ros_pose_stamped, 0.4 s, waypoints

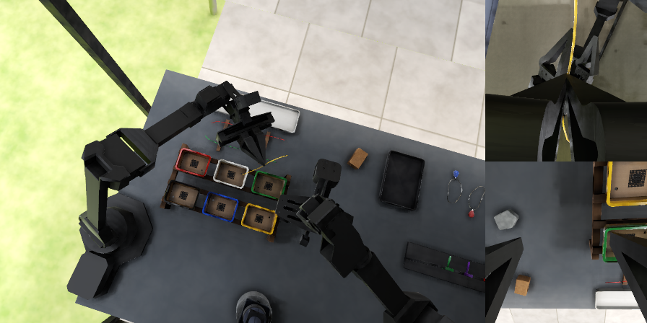R 289 -9 1021, 3 -6 -100, -7 100 -6, 66. L 374 131 1030, -66 -75 6, 72 -65 -25, 0. Camera 230 131 1697, 18 6 -98, 37 -93 1
right_pose: {position: {x: 0.2890, y: -0.0093, z: 1.0214}, orientation: {x: -0.036, y: 0.999, z: -0.030, w: 0.015}}
right_gripper: {position: 0.0660}
left_pose: {position: {x: 0.3741, y: 0.1306, z: 1.0303}, orientation: {x: 0.585, y: 0.360, z: -0.694, w: 0.216}}
left_gripper: {position: 0.0000}

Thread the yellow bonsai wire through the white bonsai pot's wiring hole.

right_pose: {position: {x: 0.2892, y: -0.0090, z: 1.0213}, orientation: {x: -0.036, y: 0.999, z: -0.030, w: 0.015}}
left_pose: {position: {x: 0.3751, y: 0.1324, z: 1.0290}, orientation: {x: 0.583, y: 0.365, z: -0.692, w: 0.220}}
